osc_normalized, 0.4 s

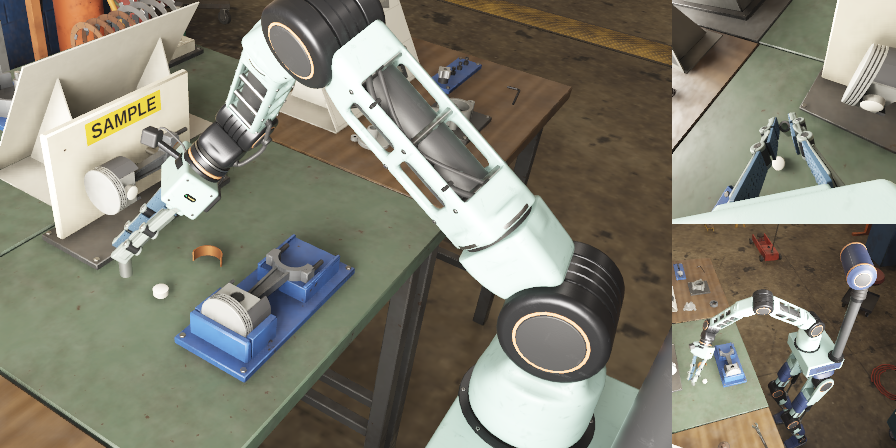R 661 -24 78, 48 43 -76, 67 -75 0, 19. Base. Camera -18 589 788, 38 -71 -59, -85 -52 9

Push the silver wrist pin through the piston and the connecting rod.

[-0.392, -0.085, 0.336, 0.006, -0.012, 0.262, 0.99, 0.000, 0.000, 0.000]
